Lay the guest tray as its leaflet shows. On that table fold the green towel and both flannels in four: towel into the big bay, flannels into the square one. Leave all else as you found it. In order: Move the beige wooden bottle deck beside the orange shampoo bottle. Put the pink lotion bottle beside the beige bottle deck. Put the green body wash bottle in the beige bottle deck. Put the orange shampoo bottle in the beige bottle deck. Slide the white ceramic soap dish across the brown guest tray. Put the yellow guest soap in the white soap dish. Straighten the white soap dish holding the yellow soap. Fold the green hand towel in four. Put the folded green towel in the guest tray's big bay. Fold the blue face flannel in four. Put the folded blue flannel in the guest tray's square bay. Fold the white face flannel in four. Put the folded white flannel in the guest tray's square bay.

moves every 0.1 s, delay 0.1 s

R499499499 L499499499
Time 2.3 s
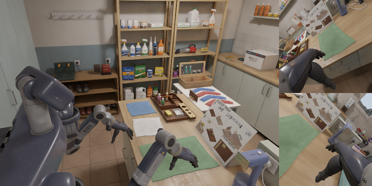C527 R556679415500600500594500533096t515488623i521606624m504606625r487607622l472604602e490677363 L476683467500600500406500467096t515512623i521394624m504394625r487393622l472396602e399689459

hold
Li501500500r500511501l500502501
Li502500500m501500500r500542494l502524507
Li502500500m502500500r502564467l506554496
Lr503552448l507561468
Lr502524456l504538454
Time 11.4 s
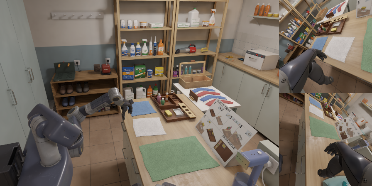C527 R528678365500600500536500593068t515506624i521588626m504588625r488589622l472591609e503656270 L481673518500600500456500410069t515495625i523411625m506411625r490460566l479461559e400661497

hold
hold
hold
B500503498
B499507496
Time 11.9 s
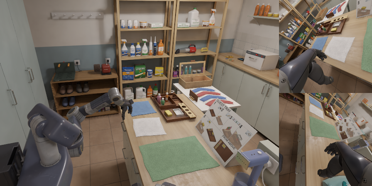C527 R528678365500600500535500593068t515506624i521588626m504588625r488589622l472591609e503657270 L481673518500600500456500410069t515495625i523411625m506411625r490460566l479461559e400661497

B497513493
B496518490
B496523486
B496528484
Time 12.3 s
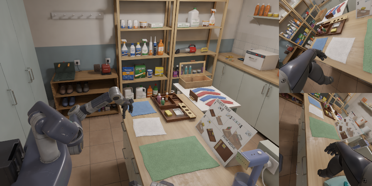C527 R525678368500600500538500593068t515506624i521588626m504588625r488589622l472591609e499657273 L481673522500600500454500411069t515495625i523411625m506411625r490460566l479461559e400661502

B495533481
B494538478
B493542476
B492546474
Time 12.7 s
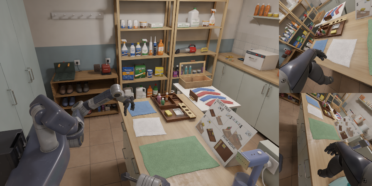C527 R518678375500600500544500590068t515506624i521588626m504588625r488589622l472591609e486657281 L484673531500600500448500414069t515495625i523411625m506411625r490460566l479461559e401661516

B492550471
B492553469
B491556467
B491560465
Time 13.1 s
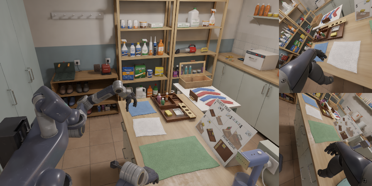C527 R507678386500600500552500586068t515506624i521588626m504588625r488589622l472591609e468657295 L488673545500600500441500419069t515495625i523411625m506411625r490460566l479461559e404661536

B491563464
B490565463
B490566462
B490568460
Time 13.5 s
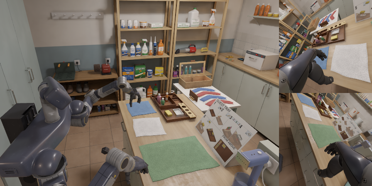C527 R496678401500600500561500579068t515506624i521588626m504588625r488589622l472591609e447657315 L495673562500600500432500427069t515495625i523411625m506411625r490460566l479461559e410661562

B490570459
B489571459
B489571459
B490570459
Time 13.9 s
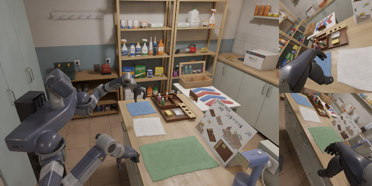C527 R485678419500600500571500571068t515506624i521588626m504588625r488589622l472591609e426657340 L504673578500600500423500436069t515495625i523411625m506411625r490460566l479461559e421661589

B490570460
B490570460
B490569460
B490567461
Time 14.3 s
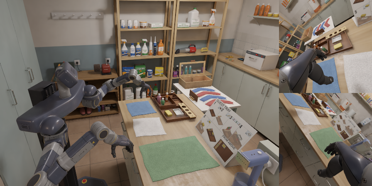C527 R477678438500600500579500561068t515506624i521588626m504588625r488589622l472591609e409657367 L516673594500600500416500446069t515495625i523411625m506411625r490460566l479461559e435661615

B490565463
B491562464
B491560465
B491557467
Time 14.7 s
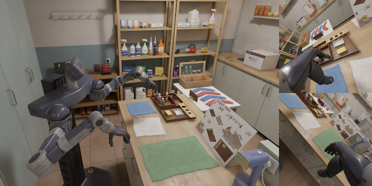C527 R472678457500600500586500552068t515506624i521588626m504588625r488589622l472591609e396657394 L529673607500600500410500456069t515495625i523411625m506411625r490460566l479461559e451661637

B491554469
B492550471
B493546473
B493542475
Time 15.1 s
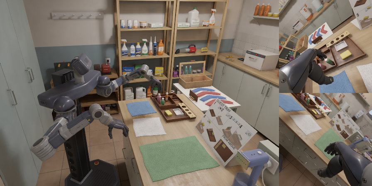C527 R469678473500600500590500543068t515506624i521588626m504588625r488589622l472591609e387657418 L540673617500600500406500465069t515495625i523411625m506411625r490460566l479461559e466661655

B494538478
B495534481
B495529483
B495523486
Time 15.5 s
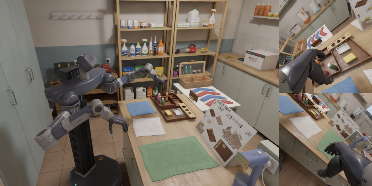C527 R469678483500600500593500537068t515506624i521588626m504588625r488589622l472591609e382657435 L549673622500600500404500471069t515495625i523411625m506411625r490460566l479461559e478661666

B497518489
B498513492
B498508495
B499504498
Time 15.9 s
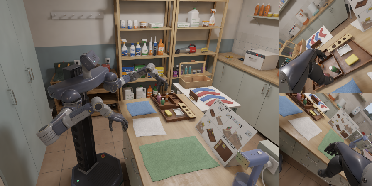C527 R468678488500600500594500534068t515506624i521588626m504588625r488589622l472591609e380657444 L553673624500600500403500474069t515495625i523411625m506411625r490460566l479461559e484661671

hold
hold
hold
L516509498
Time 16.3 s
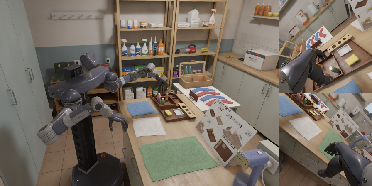C527 R468678488500600500594500534068t515506624i521588626m504588625r488589622l472591609e380657445 L553673624500600500403500474069t515495625i523411625m506411625r490460566l479461559e484661672

L534518496t500501500
L541522495
L542522495e518504484
L540521495e517504483
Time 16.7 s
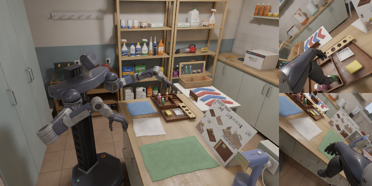C527 R468678488500600500594500534068t515506624i521588626m504588625r488589622l472591609e380657445 L568681623499600500403499474070t515496625i523411625m506411625r490460566l479461559e490664667

L539520496m500499500e519503480
L540521495
L540522495
L541521495
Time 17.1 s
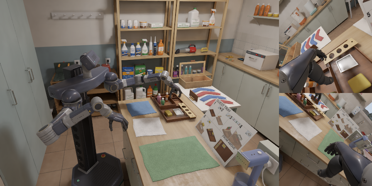C527 R468678488500600500594500534068t515506624i521588626m504588625r488589622l472591609e380657445 L586691621499600500403499474071t515496625i523411625m507410625r490460566l479461559e498665659

L541522495i500499500
L540522495501501499500
L537522495
L527525496
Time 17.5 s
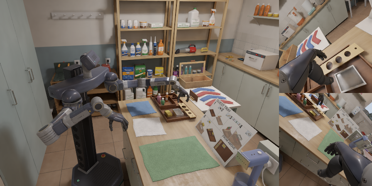C527 R468678488500600500594500534068t515506624i521588626m504588625r488589622l472591609e380657445 L604701619499600500403499475071t515496625i523410625m507410625r490460566l479461559e507666645

L516527498
L506518500
hold
hold
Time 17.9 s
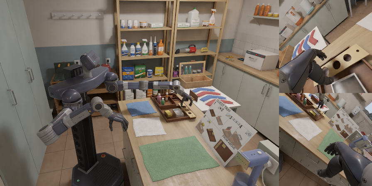C527 R468678488500600500594500534068t515506624i521588626m504588625r488589622l472591609e380657445 L611710618500600500403500475071t515496625i523410625m507410625r490460566l479461559e510669636

hold
hold
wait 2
L499499499
hold
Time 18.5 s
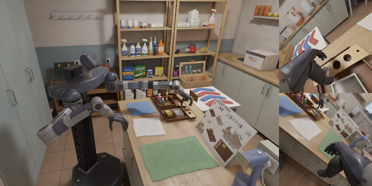C527 R468678488500600500594500534068t515506624i521588626m504588625r488589622l472591609e380657445 L611710618500600500403500475071t515496625i523410625m507410625r490460566l479461559e510669637

hold
L499498500
hold
L499499500
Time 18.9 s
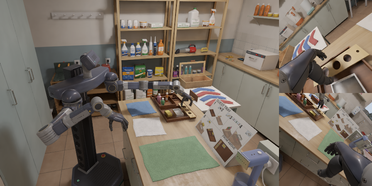C527 R468678488500600500594500534068t515506624i521588626m504588625r488589622l472591609e380657445 L611710618500600500403500475071t515496625i523410625m507410625r490460566l479461559e510669636

L499504501e501498499
L498512501499500500500
L498516501
L498515500
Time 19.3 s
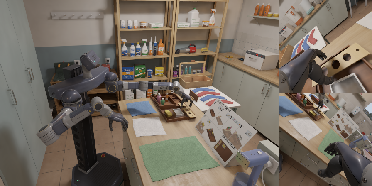C527 R468678488500600500594500534068t515506624i521588626m504588625r488589622l472591609e380657445 L611714618500600500403500475071t515496625i523410625m507410625r490460566l479461559e510669637

L498510500t500498500i500502500m500502500
L497503500t500489500i500506500m500506500r500500498l500500499
L495500499t500499500i500501500m500501500r500500499l500500501
L495499499t500491500i500505500m500505500r500500499l500500499
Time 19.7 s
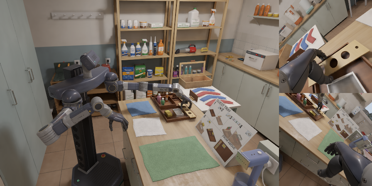C527 R468678488500600500594500534068t515506624i521588626m504588625r488589622l472591609e380657445 L610717618500600500403500475062t515491625i523413625m506413625r490460565l479461559e509672637

L496500499t500502500i500501500m500501500r500500501l500500501
L497502500
L498503500
hold
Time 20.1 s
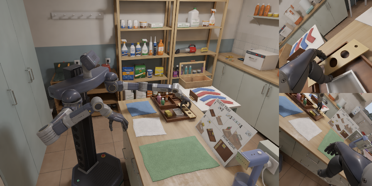C527 R468678488500600500594500534068t515506624i521588626m504588625r488589622l472591609e380657445 L609718618500600500403500475060t515490625i523415625m506415625r490460566l479461560e509673638

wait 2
Lt500496500i500505500m500505500
hold
Li500505500m500505500
Li500504500m500504500
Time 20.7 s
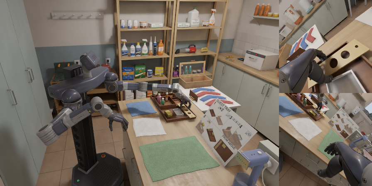C527 R468678488500600500594500534068t515506624i521588626m504588625r488589622l472591609e380657445 L609718618500600499403499475056t515490625i523418625m506419625r490460566l479461560e509673638

Lt501491499i500504499m500504499r500500499l500500499
Lt501479497i499509499m500509498r500500497l501500497
Lt502469495i499513499m499512497
Lt502471495i499513499r500500497
Lt502470494i499516498m499515497r500500497l501500497
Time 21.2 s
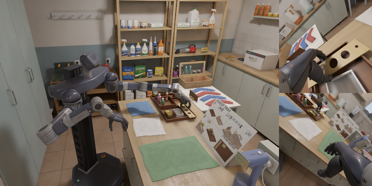C527 R468678488500600500594500534068t515506624i521588626m504588625r488589622l472591609e380657445 L609718618500600499403500475052t515488624i523420625m506420625r490460563l479461557e509673638

hold
Lr500500497
Lt502472495i499515498r500500497l500500498
Lt502474495i499514498m500513497l500500498
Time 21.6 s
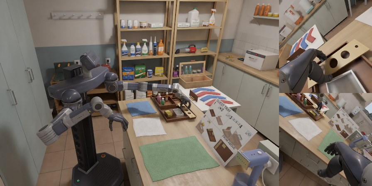C527 R468678488500600500594500534068t515506624i521588626m504588625r488589622l472591609e380657445 L609718618500600500403500475052t515488624i523420625m506421625r490460560l479461555e509673638

Lt502476496i499513498m500512497r500499497l500499498
Lt501478497i499512499m500511498
L499494500t501480497i500510499m500510498l500499499
L499484500t501481497r499499499l500499499
L499474500500502500500
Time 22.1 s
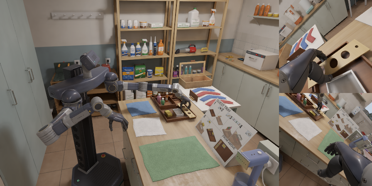C527 R468678488500600500594500534068t515506624i521588626m504588625r488589622l472591609e380657445 L609718618500600500403500475052t515488625i523420626m506421625r490459557l479460552e509673638

L498468500500507500500r499498499l500499499
L498465501500512500500t501479497i499511498
L498465501500516500500t501477496i499512498m500511497
L495470501500517500500t502476496e498487506
